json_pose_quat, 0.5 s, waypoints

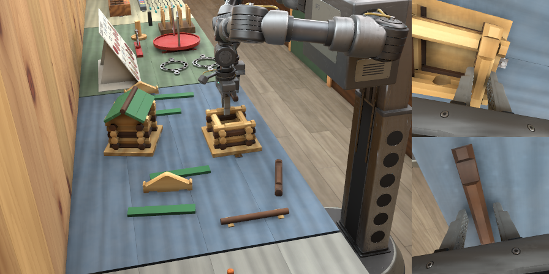R 355 -386 16, 0 0 -100, 100 -2 0, 40. L 455 -57 92, 1 -1 -100, 1 -100 1, 21. Base. Camera 789 1429 838, -15 -86 -49, -98 19 -4
{"right": {"position": [0.355, -0.386, 0.016], "rotation": [0.001, -0.716, -0.698, -0.001], "gripper": 0.040}, "left": {"position": [0.455, -0.057, 0.092], "rotation": [0.003, 1.000, 0.004, 0.003], "gripper": 0.021}, "base": [0.000, 0.000, 0.000]}

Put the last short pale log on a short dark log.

{"right": {"position": [0.355, -0.387, 0.016], "gripper": 0.000}, "left": {"gripper": 0.040}}
